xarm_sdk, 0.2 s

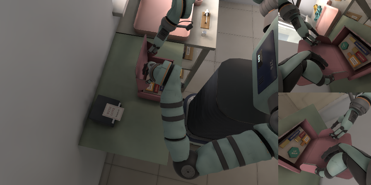R 521 -76 184, 32 -19 -93, 32 94 -8, 30, tips 14 18 104, 18 60 105, 3 61 106. L 524 79 184, 33 17 -93, -30 95 7, 28, tips 14 -19 104, 18 -59 105, 3 -60 105. Base. Camera 480 389 819, 9 -35 -93, -98 -21 -2
right.set_servo_cartesian([521.0, -75.6, 183.8, -175.2, 21.4, 162.8])
right.set_gripper_position(312)
right.move_thumb(13.5, 18.4, 104.3)
right.move_index(18.0, 60.3, 105.1)
right.move_middle(2.9, 60.9, 105.7)
left.set_servo_cartesian([524.5, 78.5, 183.5, 175.6, 21.4, -164.1])
left.set_gripper_position(295)
left.move_thumb(13.7, -18.7, 104.4)
left.move_index(17.7, -58.9, 105.0)
left.move_middle(3.2, -59.7, 104.9)
base.move(0.0, 0.0, 0.0)

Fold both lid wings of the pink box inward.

right.set_servo_cartesian([518.5, -89.0, 207.5, -175.2, 21.4, 165.3])
right.set_gripper_position(278)
right.move_thumb(13.9, 21.1, 103.9)
right.move_middle(3.6, 60.6, 105.0)
left.set_servo_cartesian([520.9, 92.5, 204.1, 175.6, 20.9, -167.6])
left.set_gripper_position(314)
left.move_thumb(12.5, -18.3, 104.4)
left.move_index(17.7, -61.3, 105.1)
left.move_middle(3.2, -60.7, 104.9)
base.move(0.0, 0.1, 0.0)
